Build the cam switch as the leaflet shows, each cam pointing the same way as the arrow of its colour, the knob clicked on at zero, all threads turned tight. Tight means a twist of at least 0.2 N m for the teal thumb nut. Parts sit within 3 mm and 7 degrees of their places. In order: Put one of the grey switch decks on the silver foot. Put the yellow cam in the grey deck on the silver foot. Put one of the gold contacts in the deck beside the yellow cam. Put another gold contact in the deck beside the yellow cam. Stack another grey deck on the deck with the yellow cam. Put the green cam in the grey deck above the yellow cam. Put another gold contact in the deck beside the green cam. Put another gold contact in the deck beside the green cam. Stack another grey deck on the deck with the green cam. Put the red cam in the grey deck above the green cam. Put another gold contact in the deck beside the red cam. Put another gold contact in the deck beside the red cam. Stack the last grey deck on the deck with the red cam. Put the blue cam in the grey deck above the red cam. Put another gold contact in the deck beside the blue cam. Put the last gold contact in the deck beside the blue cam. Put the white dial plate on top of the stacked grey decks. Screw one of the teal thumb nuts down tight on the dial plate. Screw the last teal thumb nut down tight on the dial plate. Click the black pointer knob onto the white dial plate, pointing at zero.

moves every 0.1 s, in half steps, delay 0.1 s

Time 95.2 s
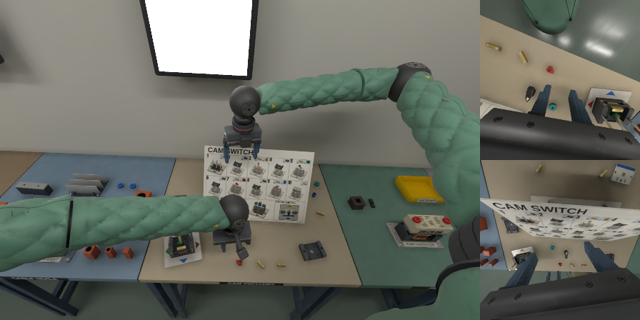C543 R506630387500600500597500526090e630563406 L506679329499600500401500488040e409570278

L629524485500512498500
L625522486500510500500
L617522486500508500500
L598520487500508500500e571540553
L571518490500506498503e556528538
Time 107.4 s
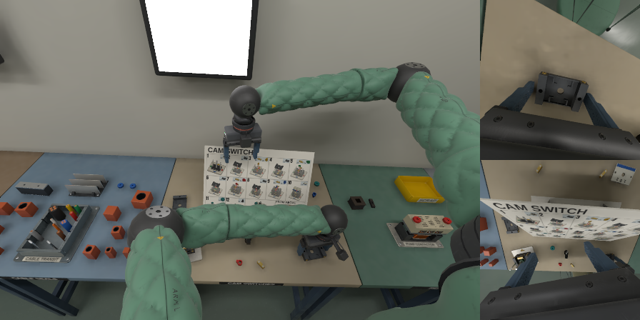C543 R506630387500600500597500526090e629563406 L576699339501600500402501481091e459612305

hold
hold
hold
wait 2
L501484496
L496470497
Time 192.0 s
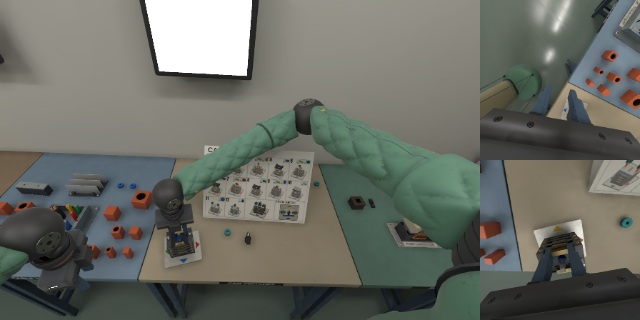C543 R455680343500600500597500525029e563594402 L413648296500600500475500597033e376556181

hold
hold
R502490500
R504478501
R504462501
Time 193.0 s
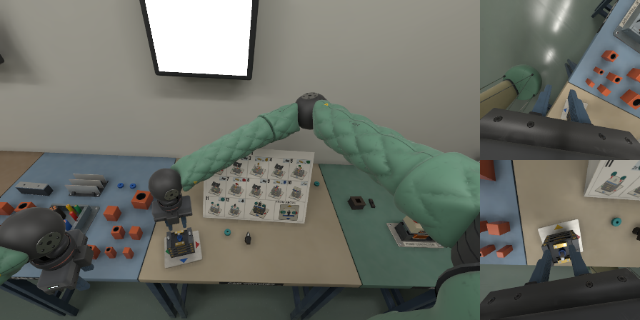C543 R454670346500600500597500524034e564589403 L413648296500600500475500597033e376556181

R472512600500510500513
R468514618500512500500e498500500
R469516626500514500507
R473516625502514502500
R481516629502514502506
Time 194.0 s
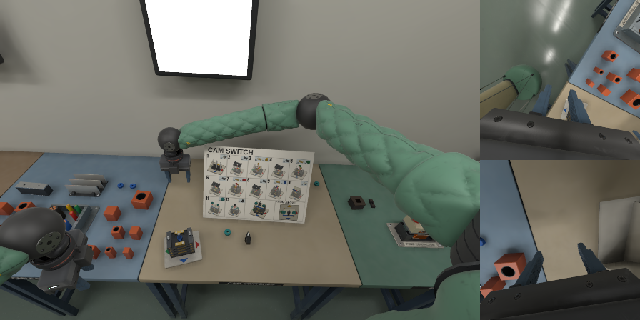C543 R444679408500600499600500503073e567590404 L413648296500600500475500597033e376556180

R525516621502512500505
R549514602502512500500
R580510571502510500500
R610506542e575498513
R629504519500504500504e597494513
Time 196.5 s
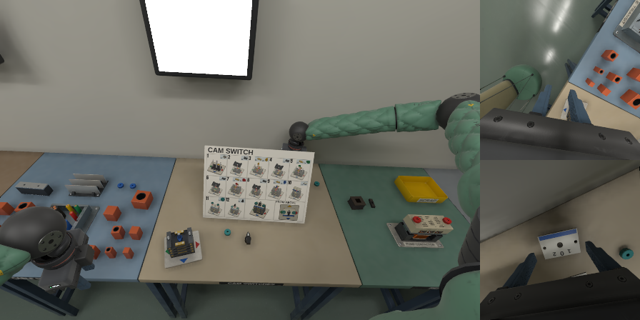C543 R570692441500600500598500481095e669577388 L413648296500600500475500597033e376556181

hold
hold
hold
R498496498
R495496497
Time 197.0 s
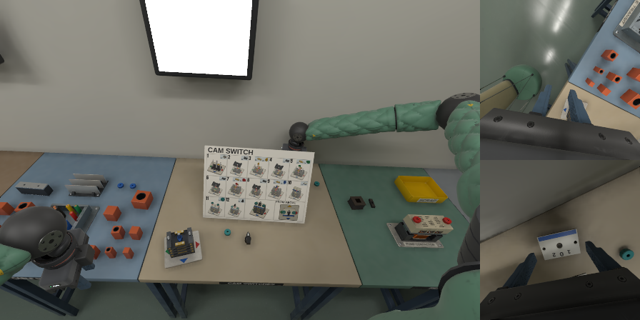C543 R570692441500600500598500481095e669577388 L414648296500600500475500597033e376556181

R495496495
hold
hold
R500512498
R502526500
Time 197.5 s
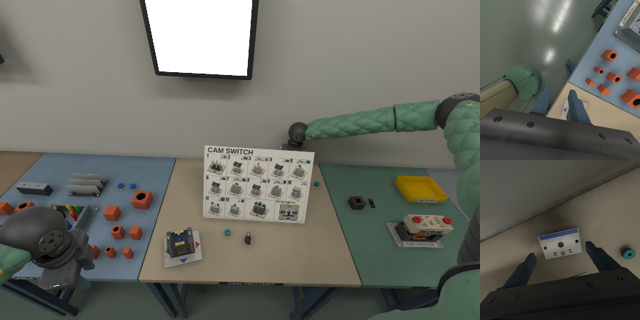C543 R569692440500600500598500481095e669577388 L413648296500600500475500597033e376556180

R500532500
R500528498
R501516496
R500502498
hold
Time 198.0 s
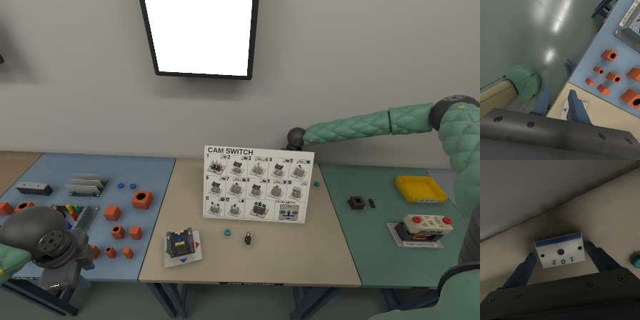C543 R569699441500600500598500481095e667579390 L413648296500600500475500597033e376556180

R500494498500500500483
hold
R500496498
hold
hold
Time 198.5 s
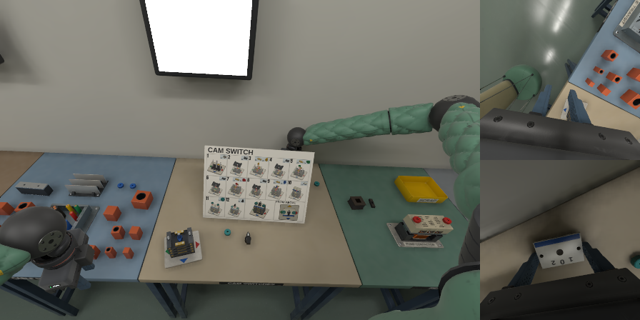C543 R569699441500600500598500481083e667579390 L413648296500600500475500597033e376556181

hold
R499484496
R495472495
R479464494502504500500
R457464491500510500500e466500520
R423468485500516500500
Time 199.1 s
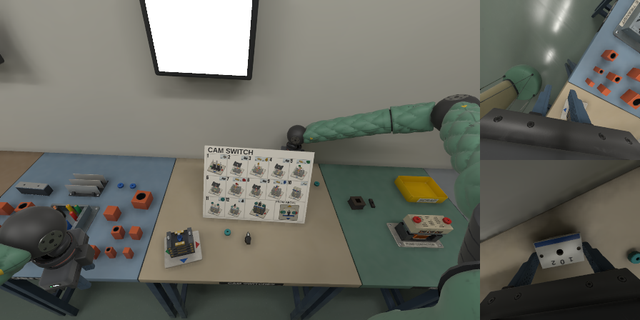C543 R566694440500600500598500479083e666578390 L414648296500600500475500597033e376556180

R398474482500520498500
R378476478500522498500
R371472481500524500500
R372472479500526502500e396516541
R374472477502526502500
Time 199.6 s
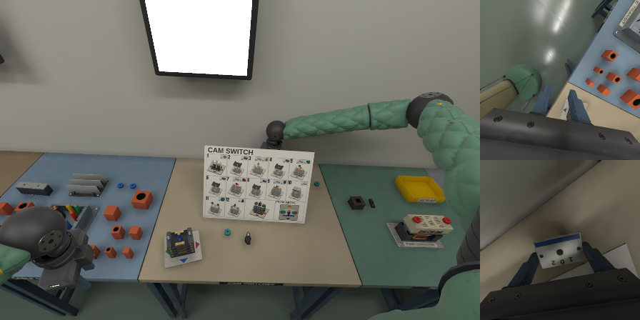C543 R538688437501600500592499461083e646582399 L413648296500600500475500597033e376556181

R374472477502526500500
R374474477500526500500
R372474479500524500500
R371472481502524500500
R374472479502524500500
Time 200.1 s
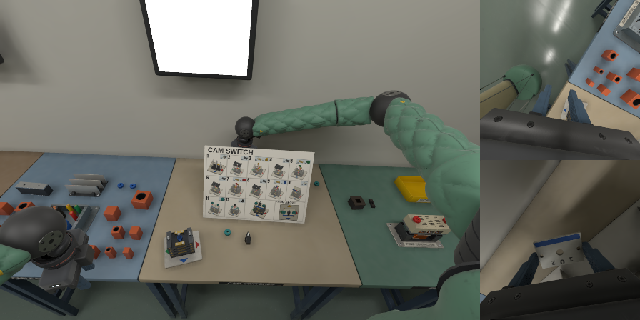C543 R504682432500600500580500441083e619586406 L413648296500600500475500597033e376556181

R370472476500526502500e369514511
R370472476500526502500e366510506
R374472477502526500500e365510500
R375472473502530500500e367512494
R384474467502534500500e376512488
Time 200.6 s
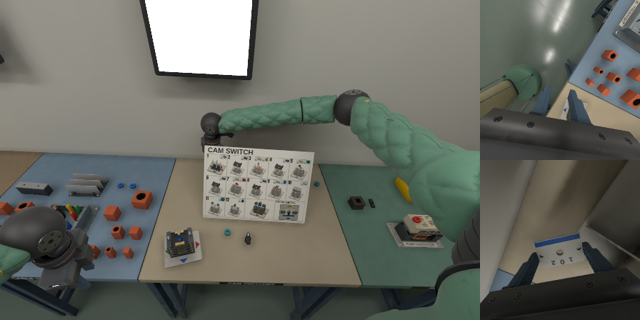C543 R471676427500600500564500423083e590587407 L413648296500600500475500597033e376556180

R409480447500544500500e399512486
R439486427500556500500
R468492402500568502500
R488494385500578502500
R500496378500584500500e484552487
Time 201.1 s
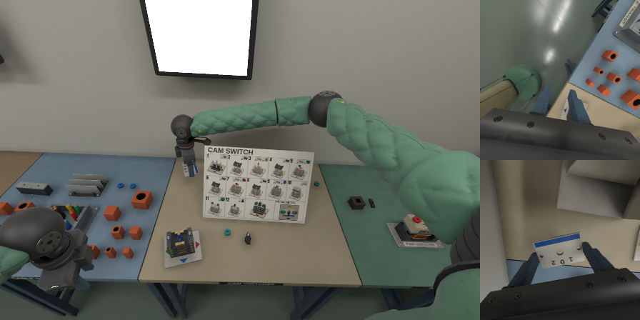C543 R452673409500600500520500402083e577590406 L413648296500600500475500597033e376555180

R502496378500586500500e483558484
R503498374500586500500e481552484
R503490370500586500500e474538485
R510484369500582500500e474532487
R514478368500578500500e470530486
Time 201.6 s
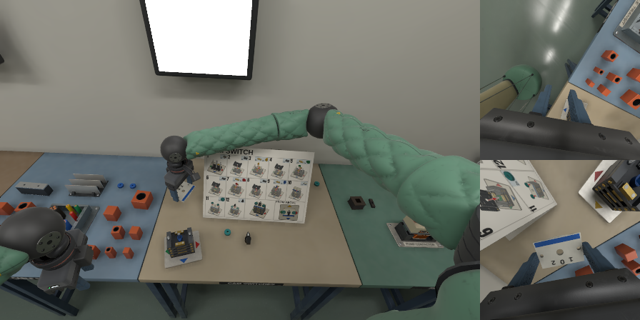C543 R452671376500600501447501415083e575600403 L413648296500600500475500597033e376556180

R519476371498574500500e470530486
R518478379498570500500e469532484
R514482397500560502500e469530484
R512484417500550500500e469526484
R511496443498534500500e476522487
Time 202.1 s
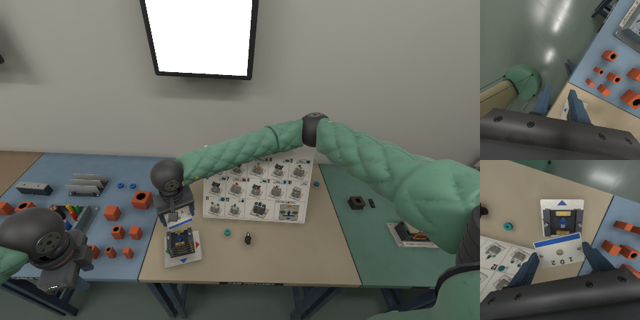C543 R455666346499600501408500461083e569607400 L413648296500600500475500597033e376556181

R507506463498522500500
R505512485
R503508495
R504504499
R504502501
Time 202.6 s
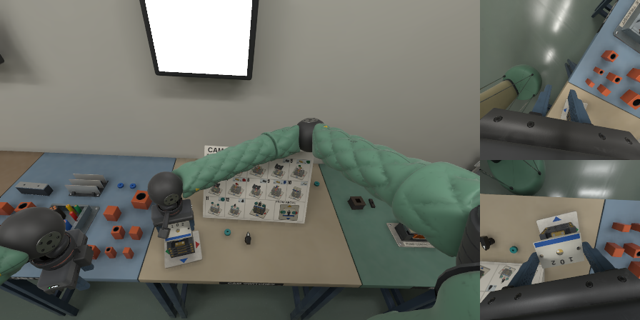C543 R456668339500600500403500474083e567610398 L413648296500600500475500597033e376556181

hold
hold
hold
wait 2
R506498501
R506500501
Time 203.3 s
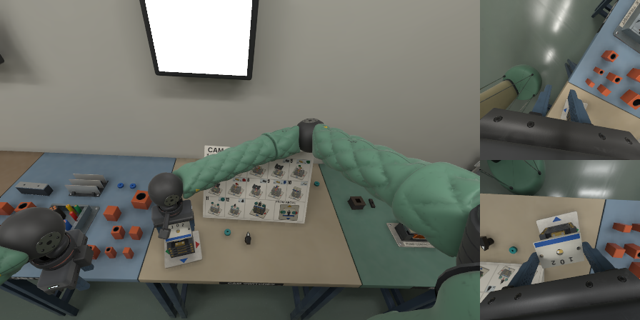C543 R456669339500600500403500474083e568610398 L413648296500600500475500597033e376556181

hold
R504498501
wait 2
R502502498
R500508498
R500512498
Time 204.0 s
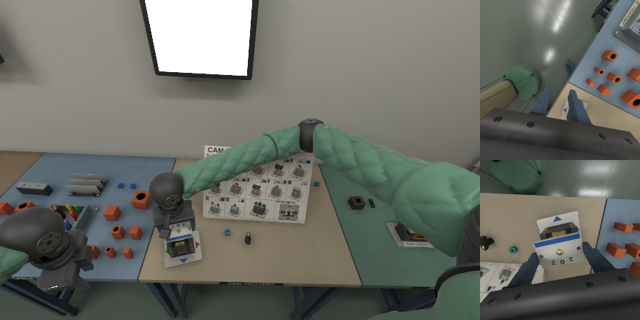C543 R457670339500600500403500474083e568610398 L413648296500600500475500597033e376556181

R502512500
R502514498
R502514498
R502514498
R502514500
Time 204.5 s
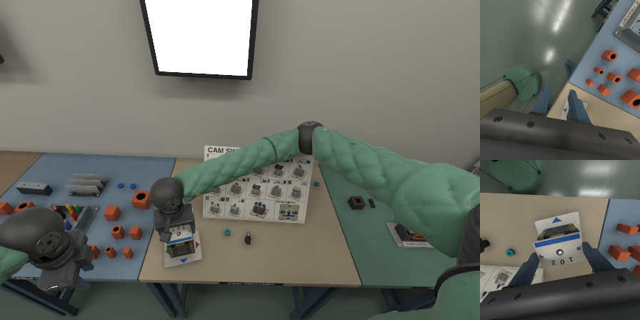C543 R456674339500600500403500474083e568612397 L413648296500600500475500597033e376556181

R502514500
R504512499
R504506499500502500500
hold
hold
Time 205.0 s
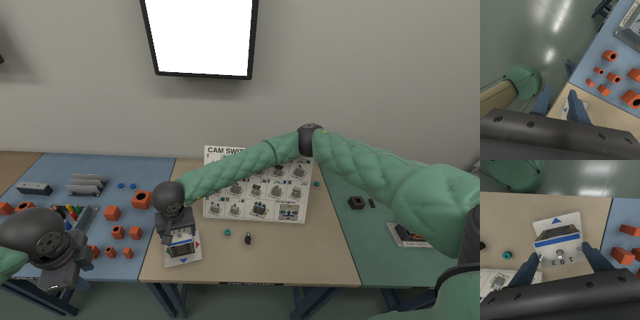C543 R456677339500600500403500475083e568614397 L413648296500600500475500597033e376556181

R502500500500500500510
R502500500500500500507
hold
hold
R504494499
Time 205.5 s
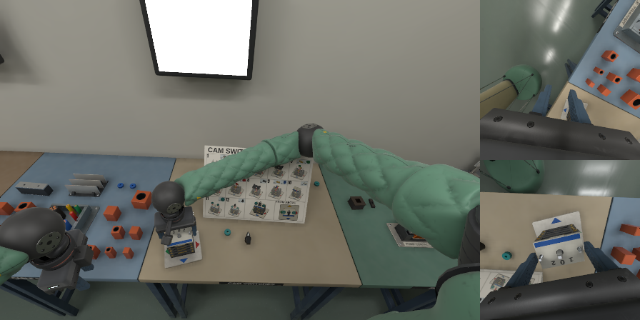C543 R456677339500600500403500475090e568614397 L413648296500600500475500597033e376556181

R504484499
R502472500
R502460500500498500500
R507458497500496500496
R521470496500482500500
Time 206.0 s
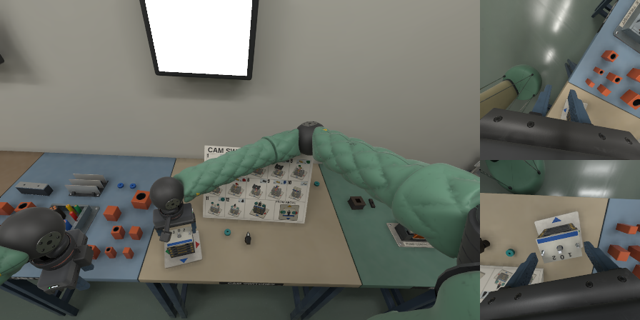C543 R456671339500600500404500473090e568611398 L413648296500600500475500597033e376556181

R538488493500466500487
R558498487500448500500e530478514
R575500482500430500490e540476516
R585500480500418500500e550476516
R590502479500410500491e554478515
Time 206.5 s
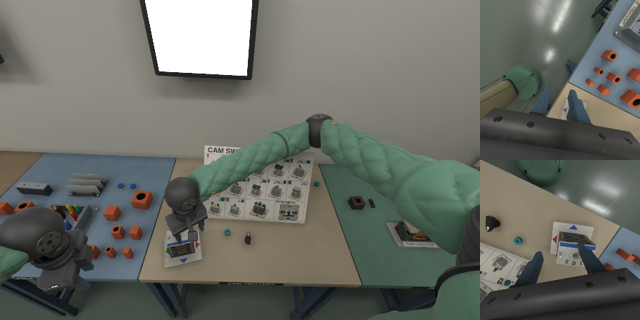C543 R471670335500600500428500430067e578606402 L413648296500600500475500597033e376556181

R593506484500406500500e558472516
R587512495500408498490
R575526525500410498500
R560542555498412500493
R546554576498420500500
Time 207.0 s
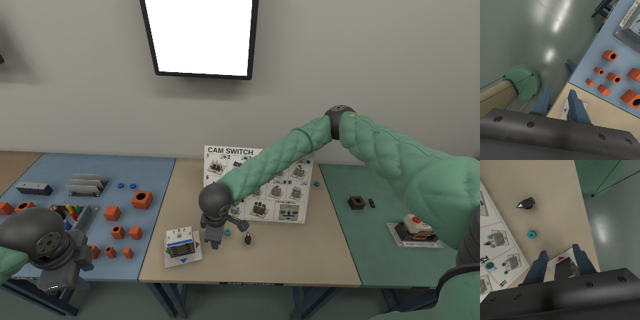C543 R491676338500600500503500400041e596599405 L413648296500600500475500597033e376556181

R534556584500428500496e550480504
R522548574500444500500
R514536552500460500500
R509530528500476500500
R504526511
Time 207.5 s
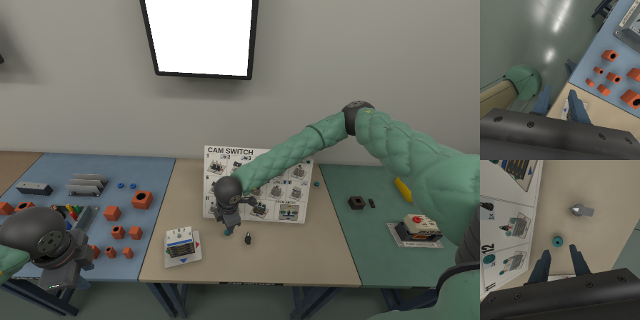C543 R497688355500600500547500412037e606596406 L413648296500600500475500597033e376556181

R502516500
hold
hold
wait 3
R501498496
hold
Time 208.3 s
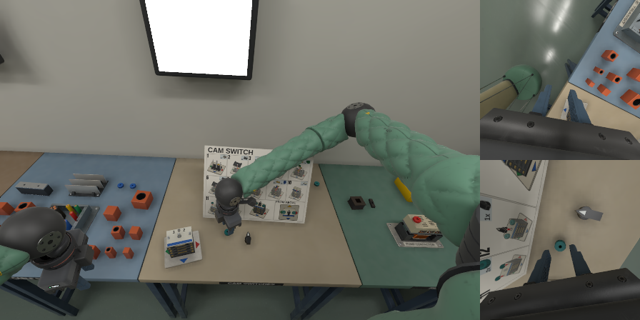C543 R497690355500600500547500412037e606597405 L413648296500600500475500597033e376556181

hold
hold
R500506498
R500516498
R502530498
R502536498
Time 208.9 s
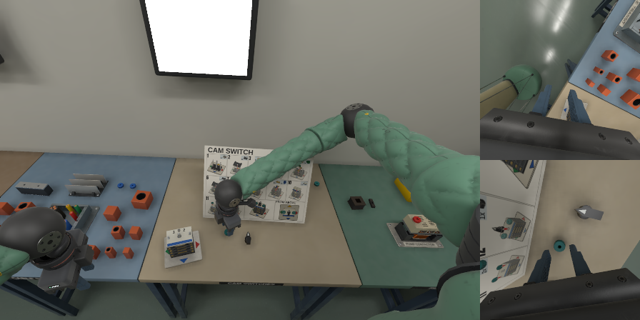C543 R496693354500600500547500412037e605599405 L413648296500600500475500597033e376556181

R502530498
R502520498
hold
hold
hold
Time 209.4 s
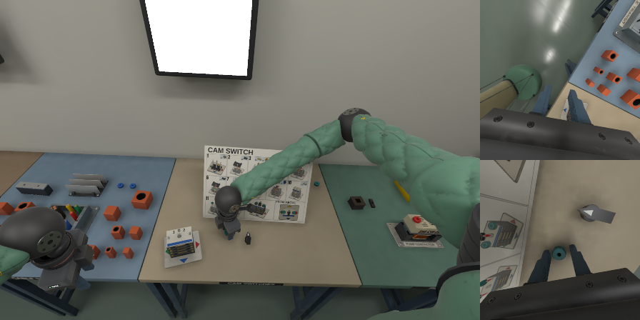C543 R497699354500600500547500412037e605602404 L413648296500600500475500597033e376556181

R500498500502500500482
hold
hold
hold
hold
